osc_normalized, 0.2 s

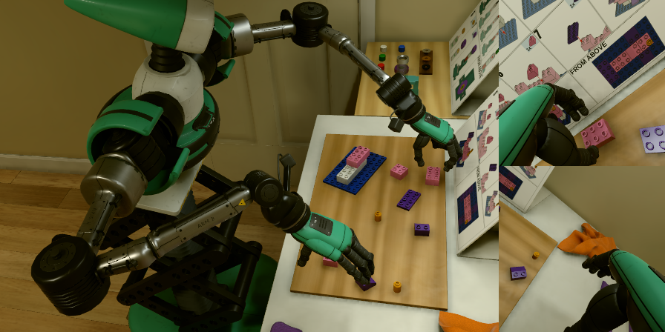R 463 -313 941, 1 0 -100, 100 0 1, 96, tips 15 -12 123, 21 106 124, 4 106 125, -13 107 122, -28 104 102. L 644 127 821, 0 -1 -100, -100 7 0, 44, tips 15 -17 124, 24 -76 125, 7 -76 125, -10 -40 66, -21 -39 59. Base. Camera 578 -957 1743, -27 72 -64, 96 24 -14

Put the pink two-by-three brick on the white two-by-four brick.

[0.000, 0.000, 0.000, 0.000, 0.000, 0.000, -1.00, 0.000, 0.000, 0.000, 0.000, 0.000, 0.000, 0.000, 0.000, 0.000, 0.000, 0.000, 0.000, 0.000, 0.000, 0.000, 0.002, 0.002, -0.006, 0.000, 0.000, 0.000, 0.07, 0.000, 0.000, 0.000, 0.000, 0.000, 0.000, 0.000, 0.000, 0.000, 0.000, 0.000, 0.000, 0.000, 0.000, 0.000, 0.000, 0.000, 0.000]
